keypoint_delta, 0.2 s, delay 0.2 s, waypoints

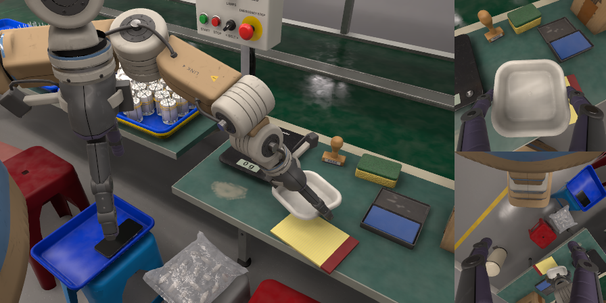R -145 321 361, 0 100 0, -16 0 99, 126, tips 0 -74 146, 0 74 147. L 154 565 590, 48 83 30, 52 1 -85, 116, tips 0 66 147, 0 -66 148. Camera 1387, -1 61 79, 100 2 0

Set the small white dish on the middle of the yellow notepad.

R500500500500500500500500500 L510537450488499495523501481t500496501i500507501
